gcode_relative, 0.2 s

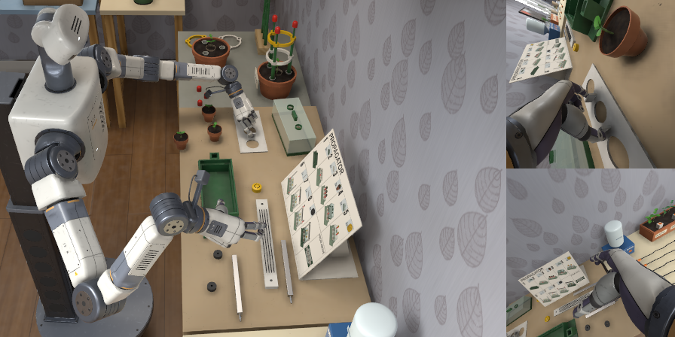R 543 -328 1244, 29 77 -57, 86 -47 -19, 96, tips 15 -12 123, 24 105 124, 6 106 125, -10 40 66, -21 39 60. L 571 503 807, 49 8 -87, -16 99 0, 53, tips 15 0 125, 15 -94 126, 6 -43 72, -10 -40 64, -21 -39 58. Camera 522 -1214 2295, 3 71 -71, 100 2 7

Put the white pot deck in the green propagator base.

T1 G91 G1 X0.0 Y-0.1 Z0.0
T2 G91 G1 X-0.1 Y-0.1 Z0.6 A0.0 B0.0 C0.0 S38.2
T2 M100 (thumb) 0.0 -1.7 -0.8
T2 M100 (index) -0.3 1.0 -0.8
T2 M100 (middle) 0.0 -0.1 -2.8
T2 M100 (ring) 0.0 0.0 -1.3
T2 M100 (little) 0.3 0.0 -2.0
